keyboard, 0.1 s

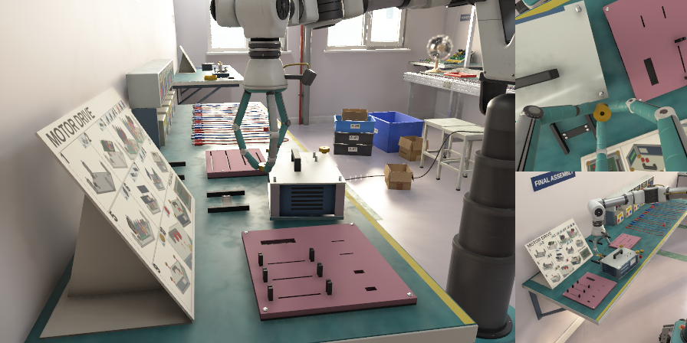R 12 242 764, -1 100 -1, -70 -1 -72, 19, tips 0 -15 198, 15 9 199, -13 9 199. Base. Camera 361, 0 32 95, 100 1 0

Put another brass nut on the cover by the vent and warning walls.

> d1 x15
